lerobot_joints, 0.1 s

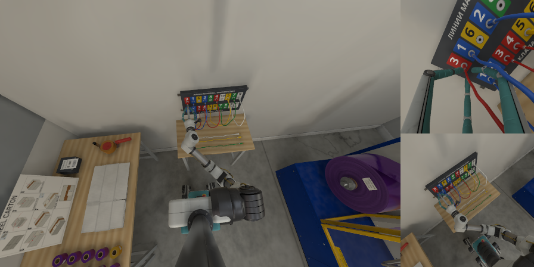R joints 18 1 -43 101 -46 -53 -127, 696 30 281, 99 5 -14, -14 -1 -99, 23, tips 0 -18 199, 15 10 200, -16 10 200. Torso joints 432. Base. Camera 44 -9 1137, 44 -4 -89, -9 -100 0
{"j1.pos": 17.7, "j2.pos": 0.7, "j3.pos": -42.8, "j4.pos": 101.1, "j5.pos": -46.2, "j6.pos": -52.9, "j7.pos": -127.3, "grip.pos": 13, "thumb_x.pos": 0.0, "thumb_y.pos": -17.7, "thumb_z.pos": 199.4, "index_x.pos": 15.0, "index_y.pos": 10.2, "index_z.pos": 200.5, "middle_x.pos": -15.5, "middle_y.pos": 9.9, "middle_z.pos": 200.4, "t1.pos": 432.3, "forward.pos": 0.0, "left.pos": 0.0, "turn_left.pos": 0.0}

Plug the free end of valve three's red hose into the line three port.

{"j1.pos": 13.1, "j2.pos": 0.9, "j3.pos": -45.2, "j4.pos": 109.2, "j5.pos": -48.5, "j6.pos": -58.0, "j7.pos": -129.5, "grip.pos": 14, "thumb_x.pos": 0.0, "thumb_y.pos": -18.1, "thumb_z.pos": 199.4, "index_x.pos": 15.7, "index_y.pos": 9.9, "index_z.pos": 200.2, "middle_x.pos": -15.6, "middle_y.pos": 10.1, "middle_z.pos": 200.2, "t1.pos": 432.3, "forward.pos": 0.1, "left.pos": 0.1, "turn_left.pos": 0.0}
